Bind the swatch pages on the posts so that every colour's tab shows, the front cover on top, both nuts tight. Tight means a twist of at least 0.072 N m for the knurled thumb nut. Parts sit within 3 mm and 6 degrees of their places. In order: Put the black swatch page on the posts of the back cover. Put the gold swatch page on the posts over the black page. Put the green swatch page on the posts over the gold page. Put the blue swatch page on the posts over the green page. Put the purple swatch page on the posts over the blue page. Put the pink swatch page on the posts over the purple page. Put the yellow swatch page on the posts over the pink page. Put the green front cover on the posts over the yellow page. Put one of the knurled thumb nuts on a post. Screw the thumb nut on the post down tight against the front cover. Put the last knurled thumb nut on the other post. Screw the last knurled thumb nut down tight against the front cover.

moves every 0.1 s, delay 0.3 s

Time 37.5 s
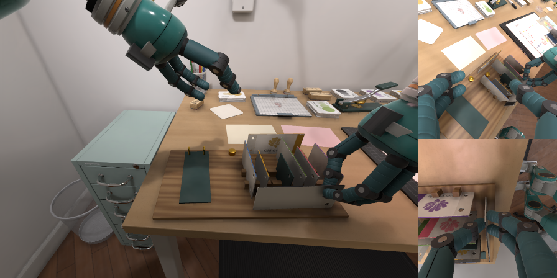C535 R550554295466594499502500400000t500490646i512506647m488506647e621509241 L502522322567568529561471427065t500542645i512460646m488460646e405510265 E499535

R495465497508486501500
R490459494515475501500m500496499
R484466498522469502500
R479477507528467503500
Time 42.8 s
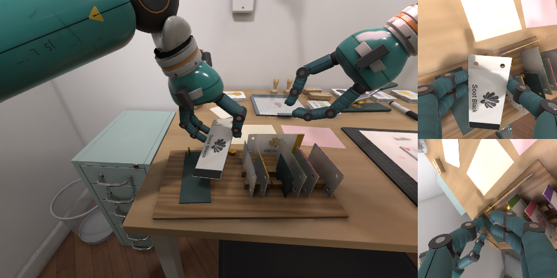C535 R544533328442577527549559436008t500487646i512512646m488512646e620501251 L503545323534592521590474465055t500537645i512465646m488465647e422512271 E499535

R509518507470523502500 L487515496488484515500e515488512
R503514504478517501500 L492515499490487512500e515486512
R500508502488509501500 L496509500494493508500
R500502500496503500500
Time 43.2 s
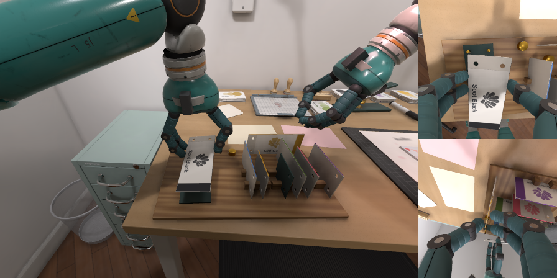C535 R551541333443582506513516402008t500487645i512512646m488512646e614500259 L494551319506600507600494496055t500537645i512465646m488465647e428510275 E499535

R500501499 L500501500500500500500
L500500500
R499501500 L500500501
R497506499 L500502507499500500500
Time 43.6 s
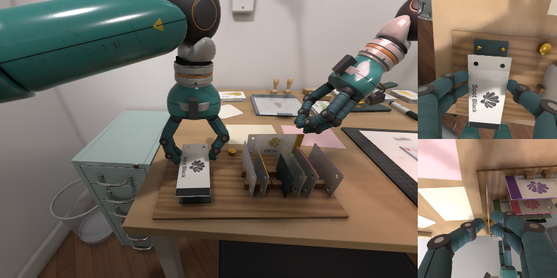C535 R552544333443582499501500400008t500487645i512512646m488512646e611501263 L492555319496600500600504505055t500537645i512465646m488465647e432506278 E499535

R494513498 L500505513498500500500
R493516499 L501505512498500500500
R493515500t500503500i500496500m500497500 L501505508
R494515500t500504500m500496500 L500504504
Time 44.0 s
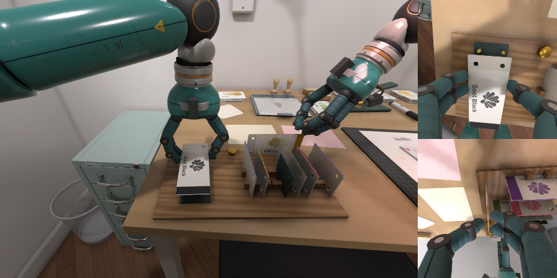C535 R551546333443582499501500400008t500487645i512512646m488512646e610501263 L492556321496600499600504505055t500537645i512465646m488465647e433506278 E499535

R495514499i500495500 L500503501500500500500
R497509500t500504500i500495500m500496500 L500503500
R499503500t500504500i500495500m500496500 L500505500
Rt500499500i500499500m500496500
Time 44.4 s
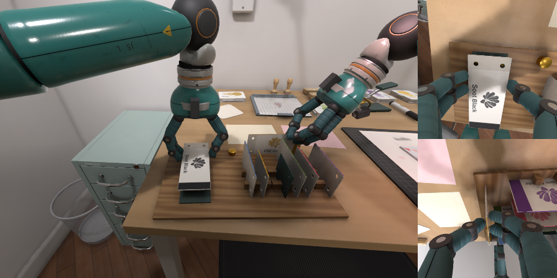C535 R547554332443582499501500400002t500490645i512509646m488509646e608505263 L492558324496600497600504505055t500537645i512465646m488465647e436504279 E499535

Rt500502499i500498499m500499499
Rt500504498i500497498m500498499
Rt500506498
Ri500497499
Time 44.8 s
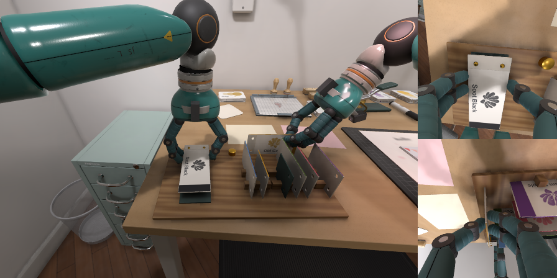C535 R547554332443582500501500400000t500490646i512507647m488507647e607505263 L492559324496600497600504505055t500537645i512465646m488465647e436505279 E499535

Rm500497499 L500500500500499500500
Ri500496499 L500501500
L500503500
R500498500 L500504500
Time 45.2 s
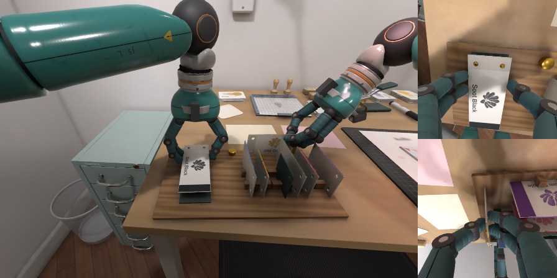C535 R547554332443582500501500400000t500492645i512507647m488508647e607505262 L492559324496600497600504506055t500537645i512465646m488465647e436505279 E499535

R500490500 L500507500
R499480501499501501500 L500510500t500497500i500503500m500503500
R497471503493510506500 Lt500499500i500501500m500501500
R494466504487521511500 L500502500t500501500i500499500m500499500
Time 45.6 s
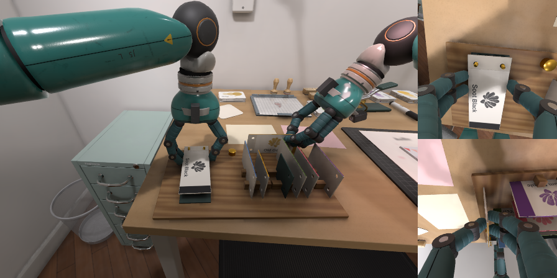C535 R547554332443582499501500400000t500492645i512507647m488508647e608505262 L492560324496600497600504506055t500537645i512465646m488465647e436505279 E499535

R489468502485529511500 L500501500t500502500i500498500m500498500
R485474497485533510500 L500498500t500504500i500497500m500497500
R482484488487535509500e514512475 L500485499501498496500t500505500i500496500m500496500
R480491480488536509500 L503470499504496490500
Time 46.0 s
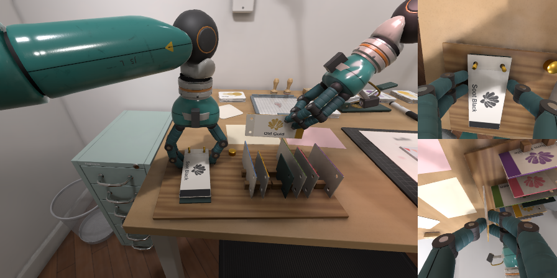C535 R545541334435576502481487403000t500492645i512507647m488508647e610502263 L492562324497600497600504506056t500537645i512464647m488464647e436506278 E499535

R477499470488534512500 L510461499509491477500e468512487
R476503465487531515500 L519458500514487464500e462526474
R476501471486523516500 L526462502515485458500e468536464
R478497480487514515500 L531465503514485457500e482540459
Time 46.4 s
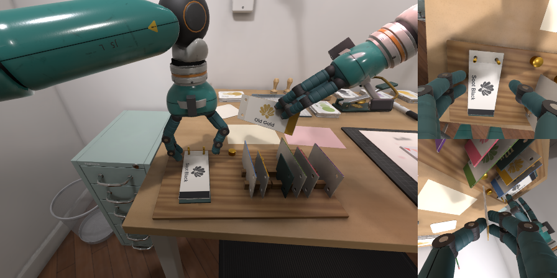C535 R537534328432569524439464429000t500492645i512507647m488508647e615506253 L494553323508600502599492510064t500541645i512460647m488460647e432506278 E499535

R487497491492507509500 L528470504512487462500
L522476504509490471500
L513487502505494483500
L505496501
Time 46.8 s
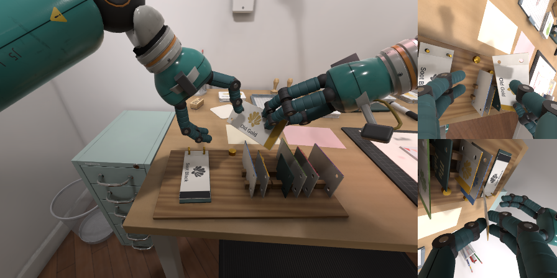C535 R527534317427559533432439459000t500492645i512507647m488508647e617515240 L508535325563571531568430521065t500542645i512460646m488460647e419523261 E499535

hold
hold
hold
hold
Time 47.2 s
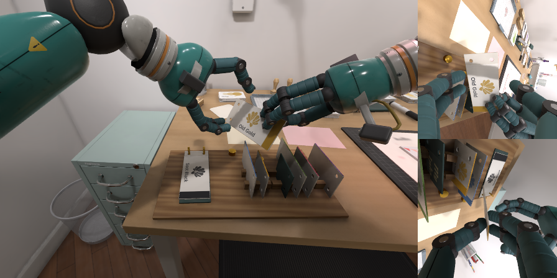C535 R527534317426559533432439459000t500492645i512507647m488508647e617515240 L511532326571559537556420521065t500542645i512460646m488460647e420527256 E499535

L500501499
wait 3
L504508501495496498500
L508515502491492496500
L510514504493494497500
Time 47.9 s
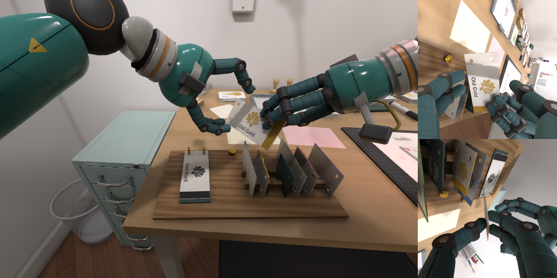C535 R527534317426559533432439459000t500492645i512507647m488508647e617515240 L511532326571559537556420521065t500542645i512460646m488460647e420527256 E499535

L509510505
L507506504
L504503502t500496500i500504500m500504500
L502501501t500495500i500505500m500505500
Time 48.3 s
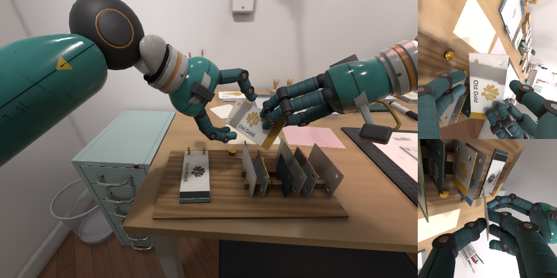C535 R527534317426559533432439459000t500492645i512507647m488508647e616515240 L515537327571560537551420532065t500542645i512460646m488460647e425529255 E499535

Li500505500
Lt500495500i500505500m500505500
Lt500495500i500505500m500505500
Lt500501500i500500501m500505500
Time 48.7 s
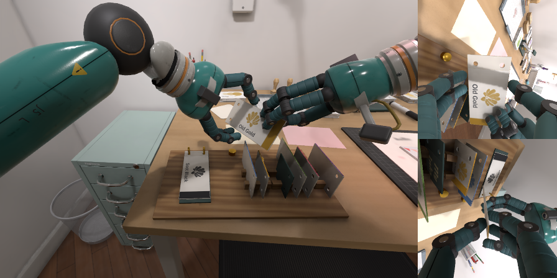C535 R527534317426559533432439459000t500492645i512507647m488508647e616515240 L516538328571560537551420532057t500538645i512464647m488463647e426529255 E499535

Lt500498500i500502500m500502500
Rt500503499i500497499m500497499 Lt500495499i500503499m500503499
Rt500501500i500499500m500499500
Rt500499500i500501500m500501500 Li500503499
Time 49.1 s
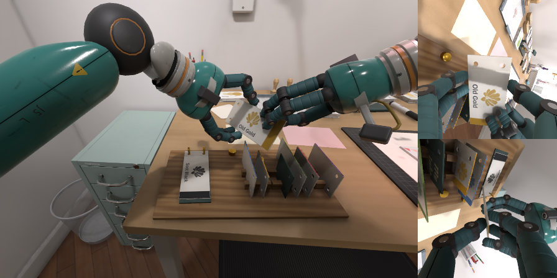C535 R527534317426559533432439459000t500492645i512507647m488508647e617515240 L516538328571560537551420532056t500538645i512464647m488465647e426529255 E499535

Rt500498500i500502500m500502500
Rt500497500i500504500m500504500 Li500504500m500504500
Rt500495500i500505500m500505500
Ri500506500
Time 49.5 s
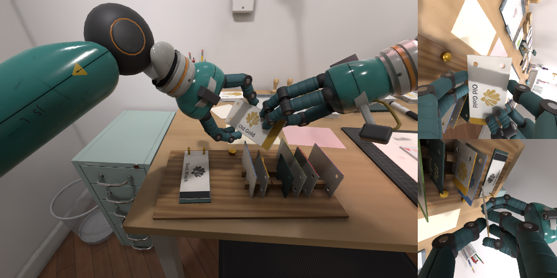C535 R527534317426559533432439459000t500490646i512507647m488509647e617515240 L516538328571560537551420532054t500536645i512465646m488465647e426529255 E499535

hold
hold
hold
R501499499t500501499i500498499m500498499
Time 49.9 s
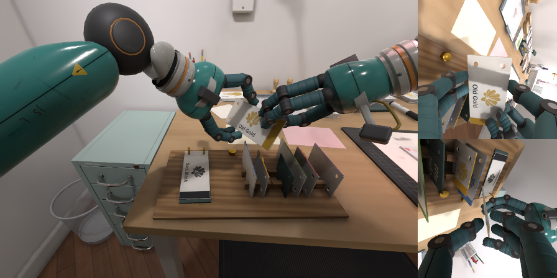C535 R527534317426559533432439459010t500486646i512512647m488513647e617515240 L516538328571560537551420532054t500536645i512465647m488465647e426529255 E499535

R508494496t500502500
R516488493500499500500i500498500 L499501500499500501500
R520484491501496497500t500501500i500499500 L494505497498503508500
R519484491503492493500 L487509495496507517500
R512489493508481485500 L483511494495509522500
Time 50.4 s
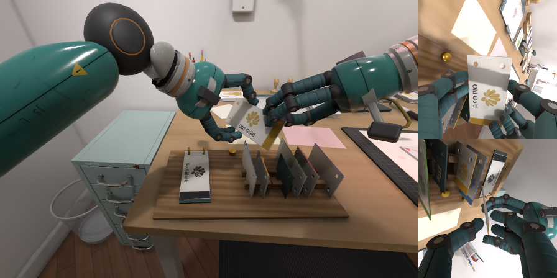C535 R530532316426559533432439459009t500486645i512513646m488512646e618514239 L516538328571560537551420532054t500536645i512465647m488465647e426529255 E499535

R504497495513471479500 L481511493495510523500
R500502496517466478500 L480511492494511524500e502478523
R499505495519465480500 L479511492494512524500e506479522
R498507494520463481500 L479511491493512524500
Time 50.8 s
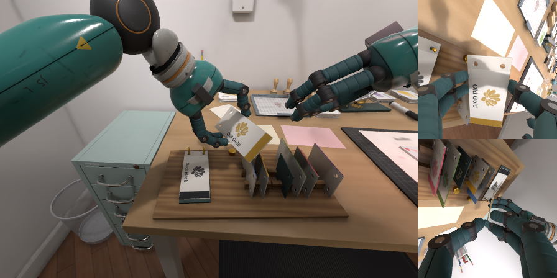C535 R536527312431568524434454440008t500487645i512512647m488512646e623506240 L510543325556578527572438530054t500536645i512465647m488465647e424523262 E499535

R498508494519463483500 L479511492493512524500
R498509494519462485500 L481511493493511523500
R499511494519462486500 L484512494493510521500
R501512494518461486500 L489514496494510519500
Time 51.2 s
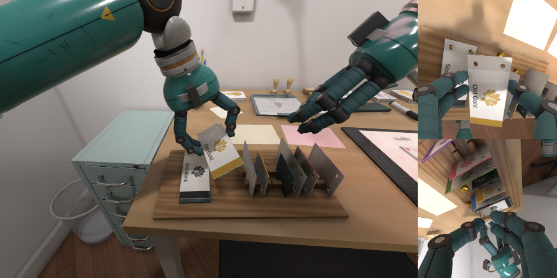C535 R536530309445582512469493405008t500487645i512512647m488512646e622499251 L500548321528595511593470520054t500536645i512465647m488465647e425514271 E499535

R502512494516460486500 L493513498495508516500e518482513
R502513495515459486500 L497508500497505510500e511485510
R503513496514459486500
R504514496511459485500
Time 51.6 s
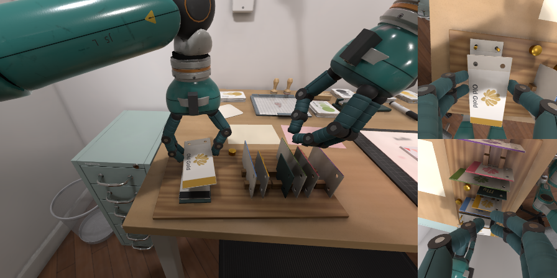C535 R536535307458590507527520406008t500487645i512512647m488512646e620495256 L493554319499600499600501506054t500536645i512465647m488465647e431506277 E499535

R504511496509459485500 L500500500
R504511497506459484500
R504510498504461484500
R502507499501468486500
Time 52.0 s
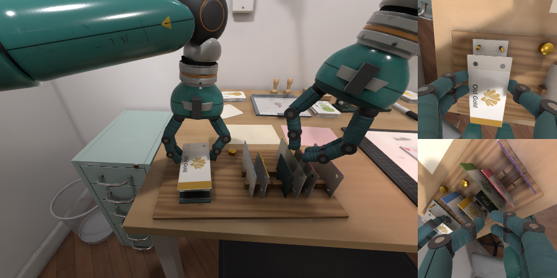C535 R538541305475597504580523445008t500487645i512512647m488512646e616493262 L492555319493600498600507504054t500536645i512465647m488465647e434503280 E499535

R501504500499477488500
R500501500499488493500
hold
hold
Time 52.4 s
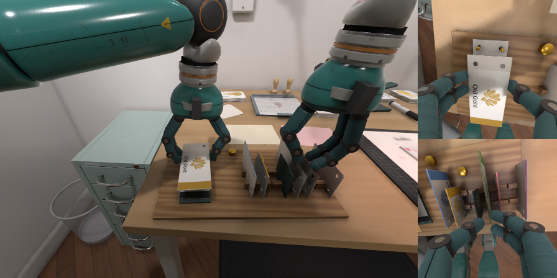C535 R540545304496600501600504494008t500487645i512512647m488512646e610490269 L492555319493600498600507504054t500536645i512465647m488465647e434503280 E499535

hold
R500508501 L500503506499500502500
R501515502t500504500i500496500m500497500 L499505512498500503500
R501517501i500495500m500496500 L500506511498500502500
R500515500t500504500i500495500 L500505508499500501500
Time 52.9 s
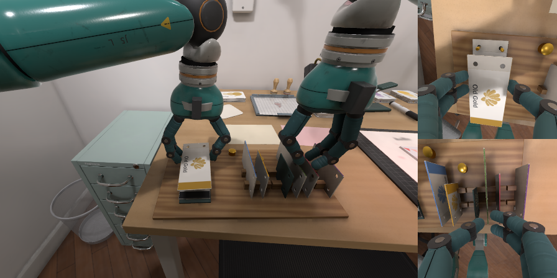C535 R540545304500600500600500501008t500487645i512512647m488512646e608489272 L493555319493600498600507504054t500536645i512465647m488465647e434503280 E499535

R500509500t500504500i500495500m500496500 L500504503
Rt500500501i500498500m500496500 L500503501
Rt500502499i500499499m500501500 L500504500
Rt500505497i500498498m500499499 L500505500
